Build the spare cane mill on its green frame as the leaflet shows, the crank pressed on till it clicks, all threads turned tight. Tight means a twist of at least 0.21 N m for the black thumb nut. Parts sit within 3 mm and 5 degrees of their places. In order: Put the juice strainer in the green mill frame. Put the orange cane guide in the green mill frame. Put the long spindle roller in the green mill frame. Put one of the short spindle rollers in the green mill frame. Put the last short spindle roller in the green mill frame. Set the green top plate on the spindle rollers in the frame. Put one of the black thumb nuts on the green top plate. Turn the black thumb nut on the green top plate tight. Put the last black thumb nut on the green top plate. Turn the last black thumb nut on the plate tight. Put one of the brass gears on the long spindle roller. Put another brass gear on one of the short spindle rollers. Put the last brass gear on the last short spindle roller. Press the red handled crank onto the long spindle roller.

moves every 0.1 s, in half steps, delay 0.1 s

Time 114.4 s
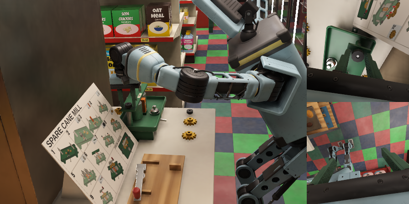C526 R567616692499600500517500599110e634577726 L465651552501600500400501509037e524613507

hold
hold
hold
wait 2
L500500500500512500500
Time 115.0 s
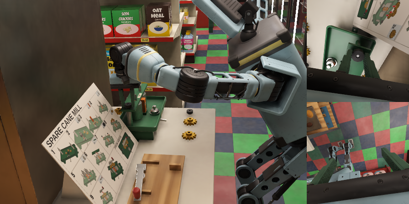C526 R567615692499600500517500599110e634577726 L465651552501600500400501508028e524613507

L500500500500526500500
L500500500500540500500
L500500500500550500500
L500500500502554500500
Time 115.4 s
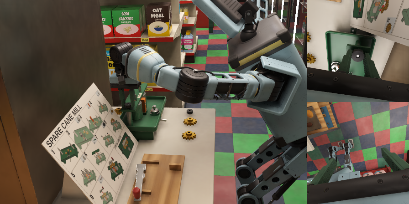C526 R567615692499600500517500599110e634577726 L465651552501600500405501531028e524614507

L500500500502554500500
L500500500502556500500
L500500500502556500500
L500500500502556500500
